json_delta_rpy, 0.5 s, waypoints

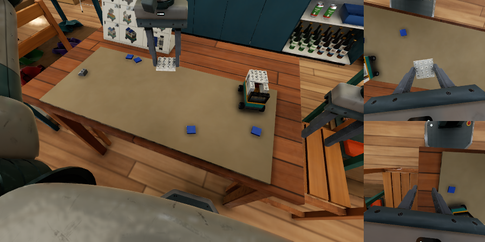R 424 -300 115, 0 0 -100, 19 98 0, 50. L 539 190 189, 0 1 -100, -24 97 1, 63. Base. Camera 122 19 514, 52 15 -84, 27 -96 0

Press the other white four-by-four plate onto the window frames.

{"right": {"position": {"x": 0.0, "y": -0.7, "z": -0.2}, "rotation": {"roll": 0.1, "pitch": 0.0, "yaw": 0.0}}, "left": {"position": {"x": 26.5, "y": -204.1, "z": -0.3}, "rotation": {"roll": -0.4, "pitch": -0.2, "yaw": -4.8}, "grip": 0.41}}
